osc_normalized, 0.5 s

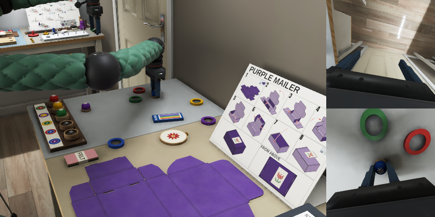R 932 -65 24, 0 0 -100, 0 100 0, 32. L 810 416 232, 0 0 -100, 0 100 0, 110. Base. Camera 321 -1417 647, 39 81 -43, 90 -44 -1

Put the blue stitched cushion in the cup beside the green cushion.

[-0.030, -0.008, 0.180, 0.000, 0.000, 0.000, 0.54, 0.000, 0.000, 0.000, 0.000, 0.000, 0.000, -1.00, 0.000, 0.000, 0.000]
